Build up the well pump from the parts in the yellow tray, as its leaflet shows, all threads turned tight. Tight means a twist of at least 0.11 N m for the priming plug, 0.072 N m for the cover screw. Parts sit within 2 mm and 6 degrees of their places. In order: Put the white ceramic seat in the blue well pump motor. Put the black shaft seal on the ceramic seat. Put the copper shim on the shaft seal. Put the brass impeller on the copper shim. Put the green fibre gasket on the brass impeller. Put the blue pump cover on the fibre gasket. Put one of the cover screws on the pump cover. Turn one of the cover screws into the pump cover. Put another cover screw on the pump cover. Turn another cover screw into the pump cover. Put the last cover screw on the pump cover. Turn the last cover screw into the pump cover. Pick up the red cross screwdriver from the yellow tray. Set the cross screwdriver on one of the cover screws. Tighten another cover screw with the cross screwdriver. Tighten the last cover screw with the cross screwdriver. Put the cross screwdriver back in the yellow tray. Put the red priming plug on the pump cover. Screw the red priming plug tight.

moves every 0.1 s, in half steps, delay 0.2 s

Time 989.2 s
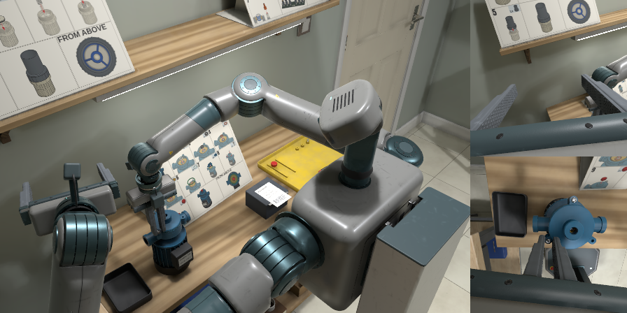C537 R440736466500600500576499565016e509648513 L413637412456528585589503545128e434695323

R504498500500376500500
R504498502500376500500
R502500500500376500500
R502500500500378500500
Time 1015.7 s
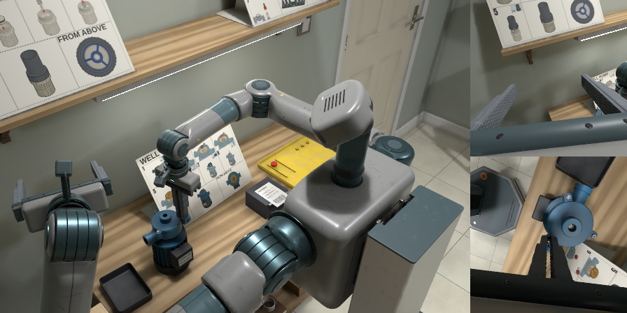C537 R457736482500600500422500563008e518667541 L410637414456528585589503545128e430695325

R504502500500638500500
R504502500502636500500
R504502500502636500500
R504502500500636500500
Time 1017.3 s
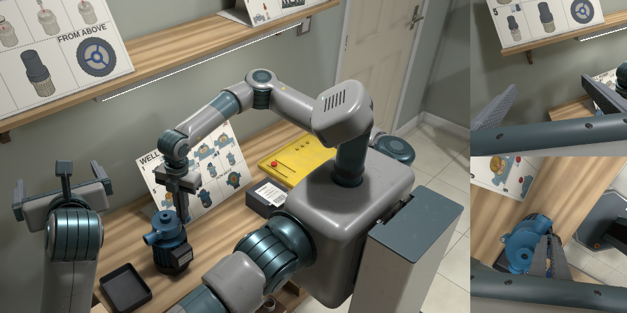C537 R457736482500600500591500458008e519658540 L410637414456528585589503545128e430695325

hold
hold
R502498500
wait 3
R502498500500500500510
R504498500500500500508
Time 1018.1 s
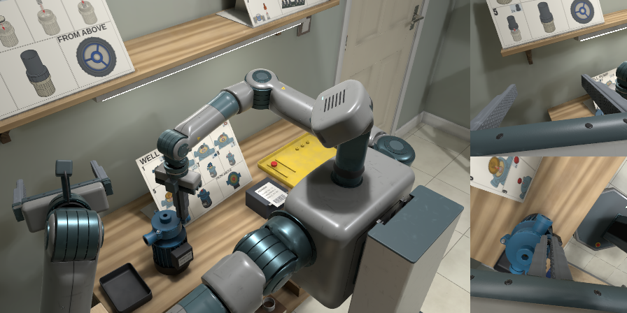C537 R457736482500600500590500457008e519658540 L410637414456528585589503545128e430695325

hold
hold
R504498500500484500500
R502498500500442500500
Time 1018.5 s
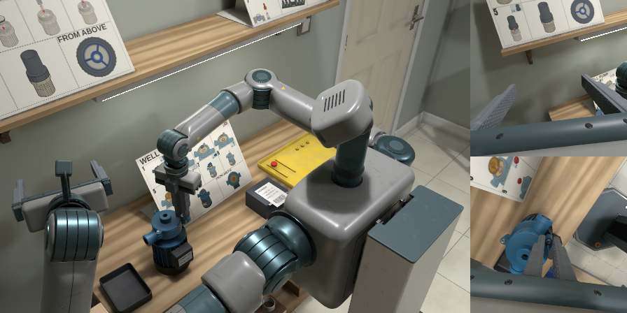C537 R457736482500600500590500457016e519658540 L409637414456528585589503545128e430695325

R502498500500400500500
R502498500500372500500
R504498500500362500500
R504498500500360500500
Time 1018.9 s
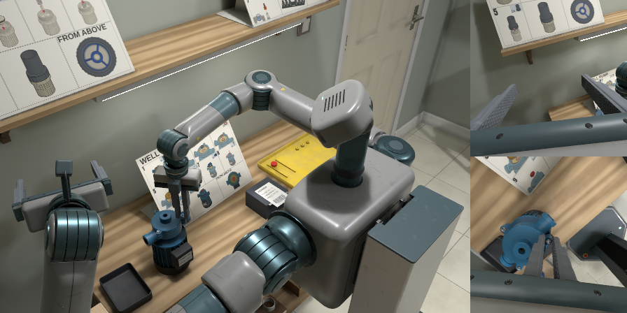C537 R457736482500600500600500492016e519659540 L410637414456528585589503545128e430695325

R504498500500360500500
R502498500500360500500
R502498500500360500500
R504500498500360500500
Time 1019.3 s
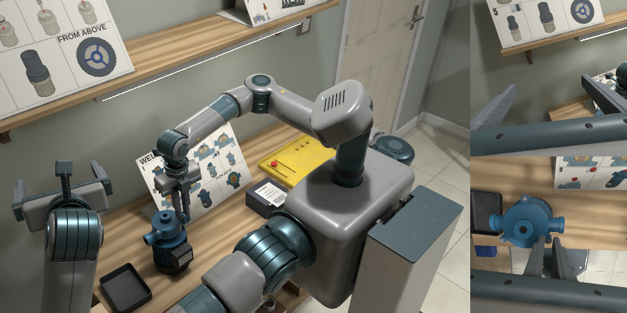C537 R457736482500600500574499568016e518662540 L410637414456528585589503545128e430695325

R504500498498360500500
R504498500500360500500
R502498502500360500500
R502498500500360500500
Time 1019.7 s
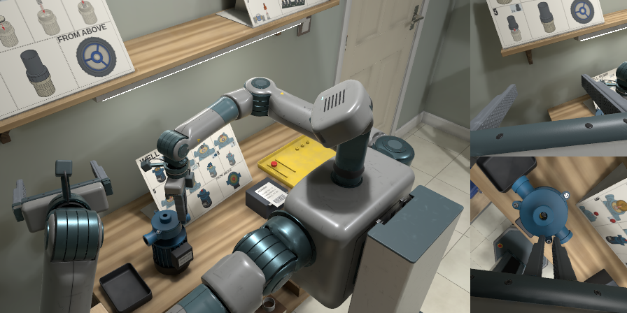C537 R457736482500600500500500600016e518665541 L410637414456528585589503545128e430695325

R502498500498360500500
R504498500500360500500
R504498500500360500500
R504498500500360500500
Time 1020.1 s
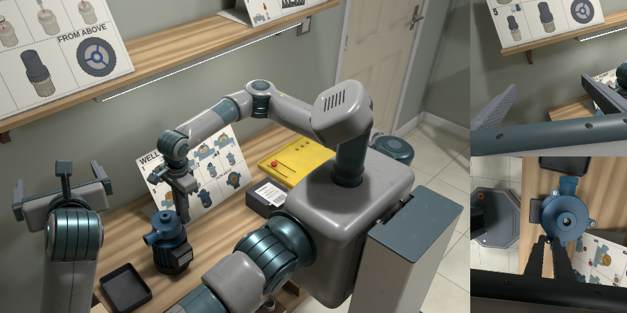C537 R457736482500600500427500568016e518667541 L410637414456528585589503545128e430695325

R502498500500360500500
R502498500500360500500
R502498500500360500500
R504498500500360500500
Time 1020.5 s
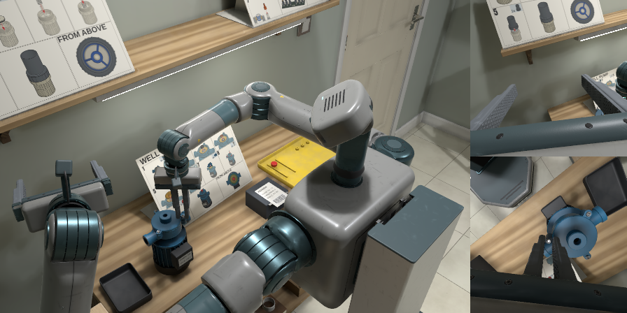C537 R457736482500600500400500492016e518669541 L410637414456528585589503545128e430695325

R504498500500360500500
R504498500500360500500
R502498500500360500500
R502498500500360500500
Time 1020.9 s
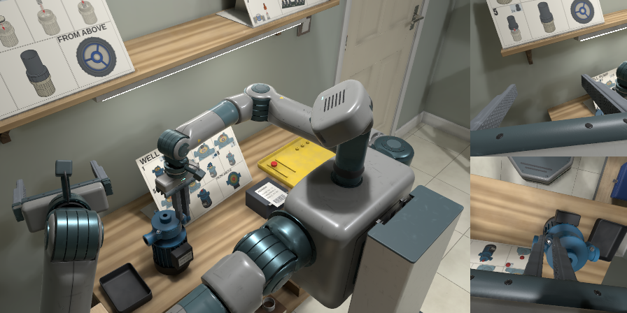C537 R457736482500600500438500422016e518670541 L410637414456528585589503545128e430695325

R502500500500360500500
R504500500500360500500
R504502500500376500500
R504500500500418500500
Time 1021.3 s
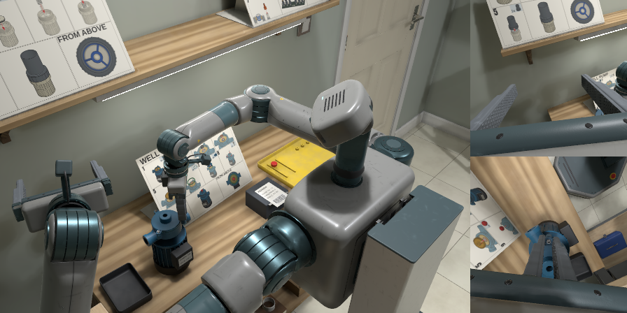C537 R457736482500600500515500401016e518672541 L410637414456528585589503545128e430695325

hold
hold
hold
hold
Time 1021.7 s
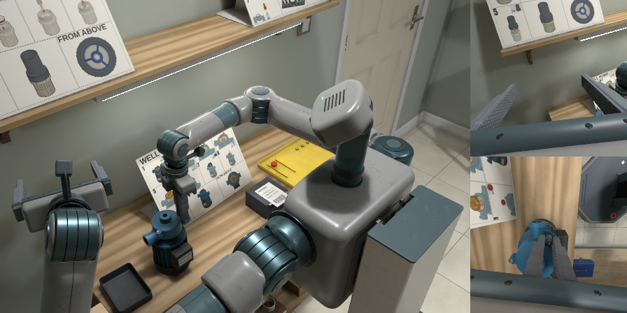C537 R457736482501600500557499418016e518673541 L410637414456528585589503545128e430695325

R502500500500500502485
hold
hold
hold
R502498500500504500500
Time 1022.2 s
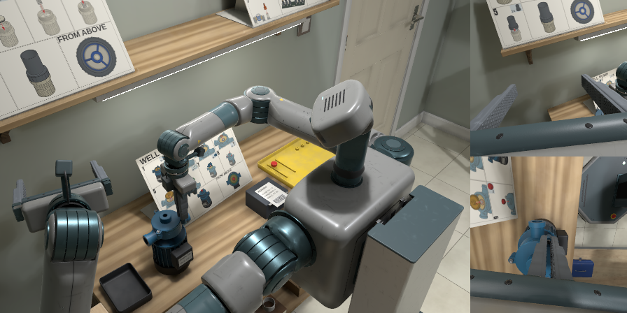C537 R457736482500600500558500418008e518673541 L410637414456528585589503545128e430695325

R502498500500538500500
R502498500500582500500
R502498500500616500500
R502498500500632500500
R502498500500638500500
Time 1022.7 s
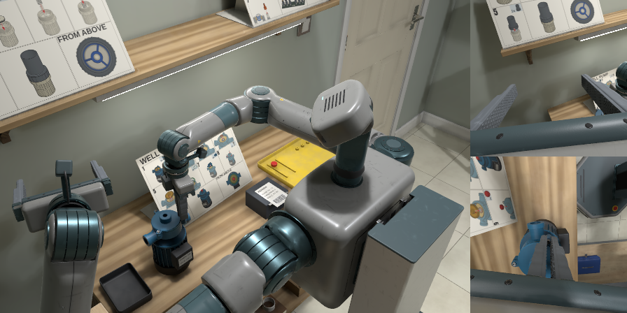C537 R457736482500600500541500409008e518672541 L410637414456528585589503545128e430695325

R502498500500640500500
R502498500500640500500
R502498500500640500500
R502498502500640500500
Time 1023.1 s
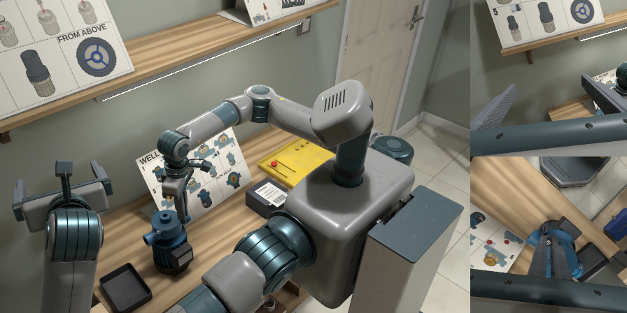C537 R457736482500600500464500407008e518672541 L410637414456528585589503545128e430695325

R502498502502640500500
R504498502502642500500
R504498502502642500500
R504498502500640502500e500484498
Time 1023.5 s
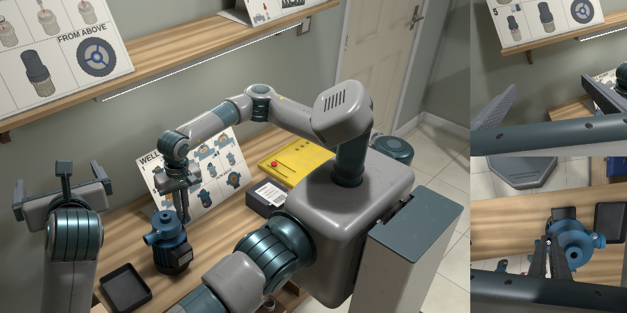C537 R457736482500600499407500463008e518671541 L410637414456528585589503545128e430695325

R504498502500640502500
R504498502500640500500
R504498502500640500500
R504498502502640500500
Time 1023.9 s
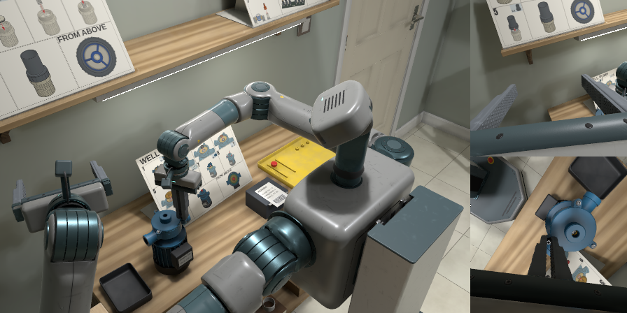C537 R457736482500600500410500543008e518669541 L409637414456528585589503545128e430695325

R504498502502640500500
R504498500502640500500
R504498500500642500500
R504498500500642500500
